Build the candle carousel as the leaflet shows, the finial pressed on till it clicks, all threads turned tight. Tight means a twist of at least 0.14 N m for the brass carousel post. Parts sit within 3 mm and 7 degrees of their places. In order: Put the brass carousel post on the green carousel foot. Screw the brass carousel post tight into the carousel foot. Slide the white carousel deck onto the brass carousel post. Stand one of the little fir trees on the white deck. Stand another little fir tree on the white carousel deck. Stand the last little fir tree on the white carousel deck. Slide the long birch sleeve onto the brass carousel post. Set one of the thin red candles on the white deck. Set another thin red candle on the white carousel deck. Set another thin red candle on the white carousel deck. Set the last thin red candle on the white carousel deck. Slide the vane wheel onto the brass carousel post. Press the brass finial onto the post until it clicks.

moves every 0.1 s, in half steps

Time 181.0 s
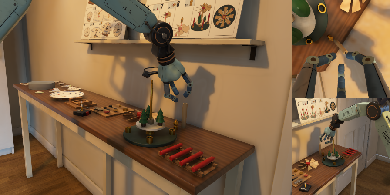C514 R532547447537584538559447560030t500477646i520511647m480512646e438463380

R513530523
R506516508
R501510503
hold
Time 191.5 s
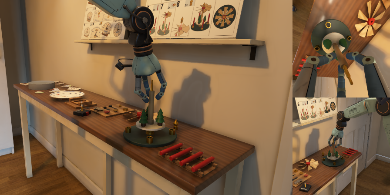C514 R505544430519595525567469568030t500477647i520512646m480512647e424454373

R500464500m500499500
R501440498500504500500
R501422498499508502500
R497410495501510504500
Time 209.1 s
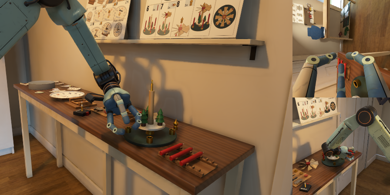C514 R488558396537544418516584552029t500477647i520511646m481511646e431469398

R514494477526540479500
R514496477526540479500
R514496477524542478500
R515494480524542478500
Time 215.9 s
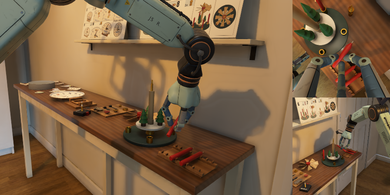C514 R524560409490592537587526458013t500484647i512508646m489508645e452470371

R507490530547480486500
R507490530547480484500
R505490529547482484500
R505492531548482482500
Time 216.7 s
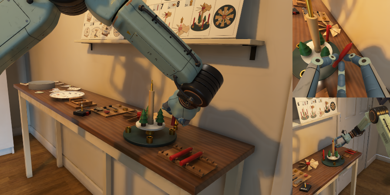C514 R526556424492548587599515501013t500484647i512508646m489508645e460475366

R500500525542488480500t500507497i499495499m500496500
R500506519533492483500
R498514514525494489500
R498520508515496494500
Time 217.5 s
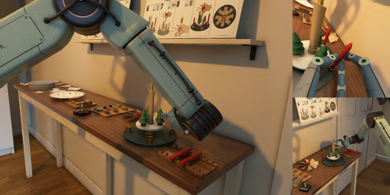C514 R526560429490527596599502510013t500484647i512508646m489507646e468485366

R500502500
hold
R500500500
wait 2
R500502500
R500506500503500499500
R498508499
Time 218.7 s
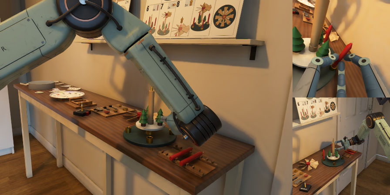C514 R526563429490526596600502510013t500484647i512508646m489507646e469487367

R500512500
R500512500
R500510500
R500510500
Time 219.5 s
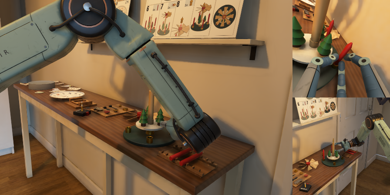C514 R526567429490526596600502510013t500484647i513508647m489507646e471490367

hold
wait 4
Rt500504498i499497499m500498499
R500500500t500501500i500499500m500499500
Rt500498500i502501500m498501500
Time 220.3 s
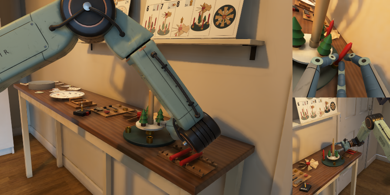C514 R526566428490526596600502510014t500484648i513508647m489507646e471490367

Rt500496500i504502500m496502500
Rt500494499i506503500m493504500
hold
Rt500498499m496502501
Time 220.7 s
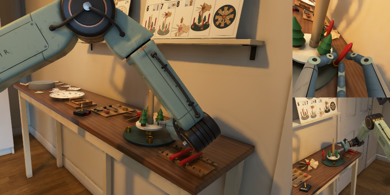C514 R526567428490526596600502510026t500478647i518511647m484511646e471490367

hold
Rm498500501
hold
hold
R501496484
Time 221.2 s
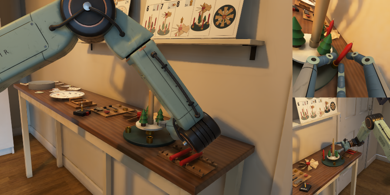C514 R526566428490526596599502510028t500478646i519511647m481511647e471489367

R504490468497500501500
R505486458492502506500
R506484456482504509500
R507484458472508514500
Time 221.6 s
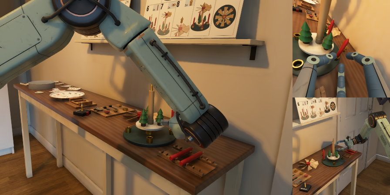C514 R527564419491535593599508507028t500478646i519511647m481511647e469486363

R508484463462512519500
R507482465457512522500
R509482465453514521500
R512484464451516520500
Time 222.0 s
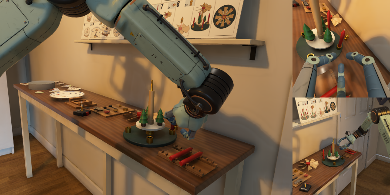C514 R529561410493562578597523491028t500478646i519511647m481511647e462477362

R510486463452516518500
R510490463452516518500
R509492465452518518500
R509492465453520516500
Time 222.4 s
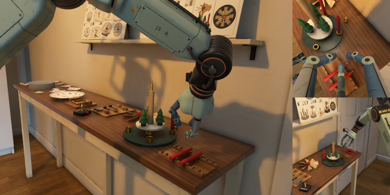C514 R531559401491585552591528469028t500478646i519511647m481511647e458472364

R507494465451520516500
R507496465451520514500
R507498465452520512500
R505500466452520512500
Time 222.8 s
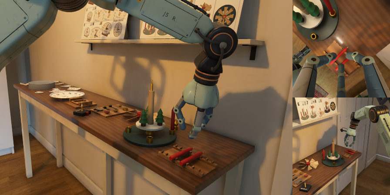C514 R532559392488597521582521446028t500478646i519511647m481511647e458473367

R504500468450522511500
R504500470453522510500
R503504472457518509500
R503512478467514506500
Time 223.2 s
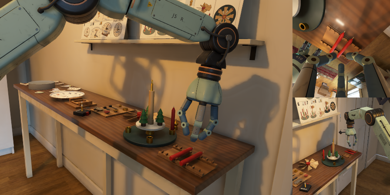C514 R533559385482598490571506430028t500478646i519511647m481511647e462479372

R502522486476510503500
R501526492487506502500
R499526497
R498520499
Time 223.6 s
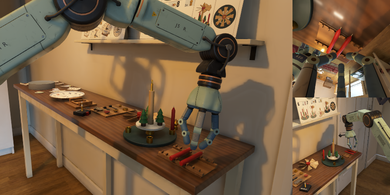C514 R533564383481597483568501427028t500478646i519511647m481511647e464483374

R500510500
hold
hold
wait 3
R499510502498500499500
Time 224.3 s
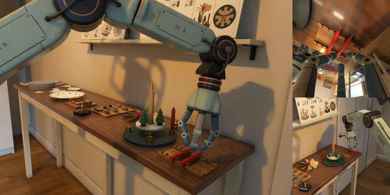C514 R534565383481597483568501427028t500478646i519511647m481511647e464483374

R497522501
R497532501
R500534500499500497500
R500528500
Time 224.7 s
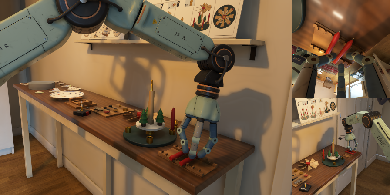C514 R533571383482597482568499427028t500478646i519511647m481511647e465485375

R498520499500500500500
R500510500
hold
hold
R500500500t500504500i496497500m505497500
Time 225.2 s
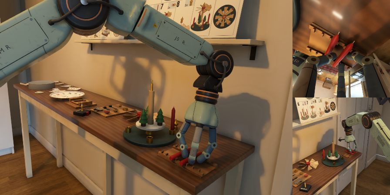C514 R533574383482597482568499427028t500478646i519511647m481511647e465485375

hold
Rt500504501i495497500m505497500
Rt500504500i495497499m505497499
Rt500505500i495497500m505497500
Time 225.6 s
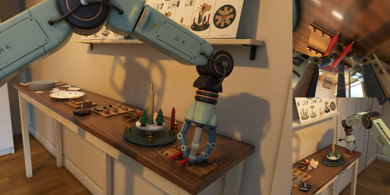C514 R533574383482597482568499427018t500482647i515509647m486508647e465485375

Rt500501500i500499500m505497500
Rt500503498i497498498m502498498
Rt500506497i494496496m505497496
hold
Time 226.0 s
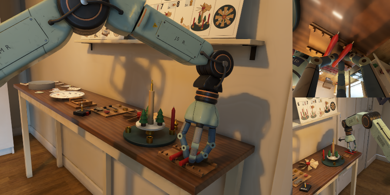C514 R533574383482597482568499427013t500483647i512508646m489507646e465485375

Ri496496498
Rm502497499
Ri498495499
hold
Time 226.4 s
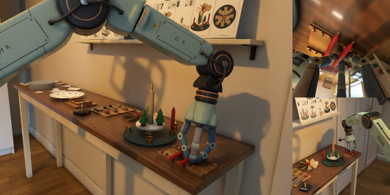C514 R533574383482597482568499427012t500484647i511508646m491507645e465485375

R500498500
R499484502m501496499
R497470503502498501500
R489464509510494501500
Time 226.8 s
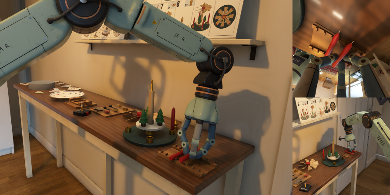C514 R533570384482597482569500428012t500483647i511507646m491506646e465484375

R479466514520488502500
R467474525528482503500
R458484533537478504500
R449488534543476503500i498495498m500496499
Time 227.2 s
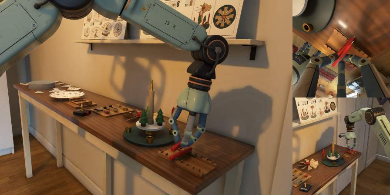C514 R526565389481598500577515439012t500483647i511507646m491506646e458476372

R447490533546474502500
R445492535546474500500
R445494535545476498500
R443494534546476496500
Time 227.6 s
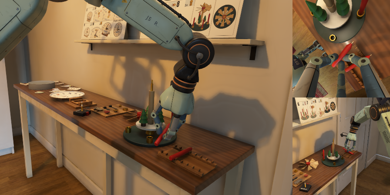C514 R514563398478593529587532463012t500483647i511507646m490506646e450467369

R439492531546474496500
R435492531546476494500
R431494537547478490500
R430496540549480486500
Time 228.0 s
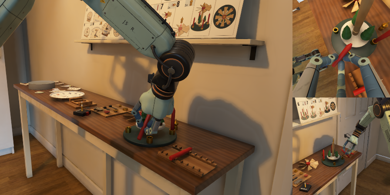C514 R499562406476580555593535491012t500483647i511507646m490506646e444462366

R434496548547482486500
R447494559547486486500
R461492567549492486500
R477488564547502484500
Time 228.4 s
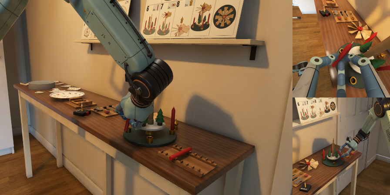C514 R487560420477558578597523511012t500483647i511507646m490506646e442461367

R489484553545514483500
R493486540542522482500
R496490526535524482500
R498502512525522483500
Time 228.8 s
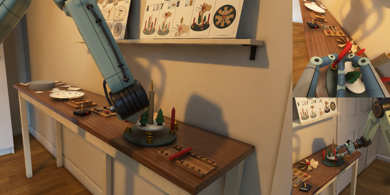C514 R486556429495534594600507502012t500483647i511507646m490506646e443462369

R499512504517518487500
R500520500509512492500
R500522500
R500518500
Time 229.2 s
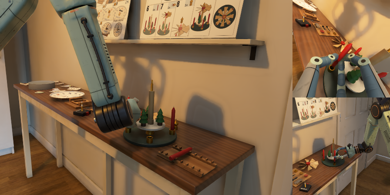C514 R486559430506526596600501493012t500483647i511507646m490506646e446464370

R500510500
hold
hold
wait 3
R502502501
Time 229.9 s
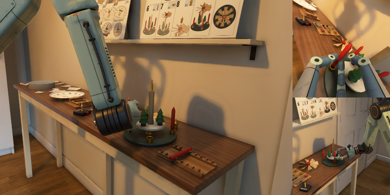C514 R486561430506526596600501493012t500483647i511507646m490506646e447465370

R502504501
R502506501498500499500
R500506500
R500506500
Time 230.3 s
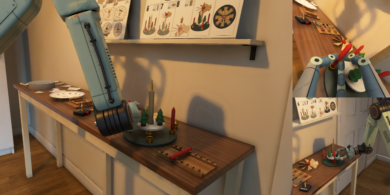C514 R486562430506527596600500493012t500483647i511507646m490506646e448466370

R500508500
R500510500t500507497i499495499
R500512500
R500512500
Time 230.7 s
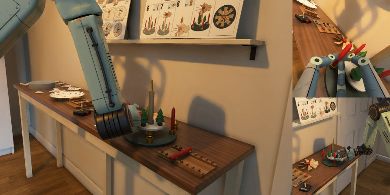C514 R487564430506527596600500493012t500483647i511507646m490506646e449467371

R500512500
R500512500
R500510500
R500508500
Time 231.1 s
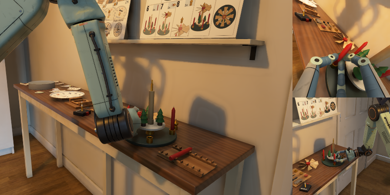C514 R487566430506527596600500493012t500483647i511507646m490506646e451469371

hold
R500500500
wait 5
Ri498496498m500497500
Rt500503499i499498499m500499500
